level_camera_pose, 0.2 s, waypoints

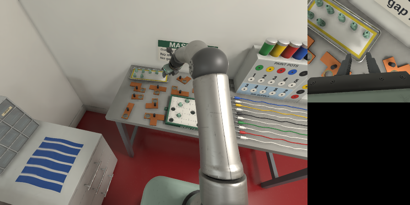R 85 636 723, -24 90 38, 85 0 52, 35. Camera 703, 0 79 61, 100 0 0
R521659431476590538585500552035

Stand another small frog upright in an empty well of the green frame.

R519660444477588542588500548035
